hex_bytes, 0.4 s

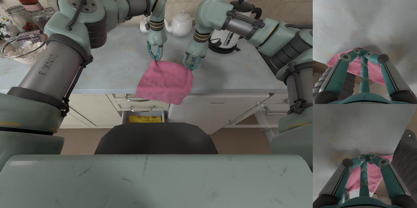R 178 417 460, 2 100 3, -37 4 -93, 0, tips 0 -2 147, 4 6 147, -8 1 145. L 2 413 528, 0 100 0, 51 0 86, 0, tips 0 3 147, 7 -3 147, -6 -5 146. Base. Head 0 60. Camera 1385, 0 87 50, 100 0 0

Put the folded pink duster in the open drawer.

8028057AD7FB7FB7E3A098008008008008008008008008008037E57AB8047FF7C6A06800800800800800800800800800800800800800800
